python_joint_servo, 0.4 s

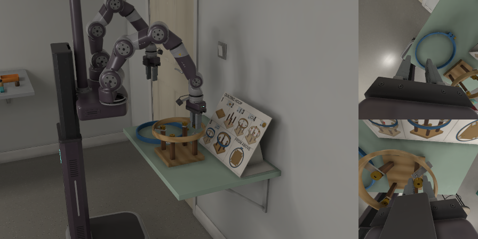R joints 18 25 30 95 0 30 -38, 425 -310 177, 0 0 -100, 34 -94 0, 25. L joints 1 -4 30 117 1 38 -152, 341 190 281, -1 -1 -100, 48 -87 0, 39. Torso joints 789. Base. Camera -228 -2114 972, 28 89 -37, 95 -30 -1
right.servo_j([0.321, 0.436, 0.526, 1.654, -0.001, 0.523, -0.665])
right.gripper.move(0.025)
left.servo_j([0.011, -0.070, 0.519, 2.034, 0.014, 0.668, -2.658])
left.gripper.move(0.039)
torso.move(0.789)
base.move(0.000, 0.000, 0.000)

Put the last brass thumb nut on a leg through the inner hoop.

right.servo_j([0.309, 0.441, 0.536, 1.659, 0.001, 0.504, -0.673])
right.gripper.move(0.000)
left.servo_j([0.012, -0.071, 0.519, 2.036, 0.015, 0.667, -2.659])
base.move(0.000, 0.000, 0.001)
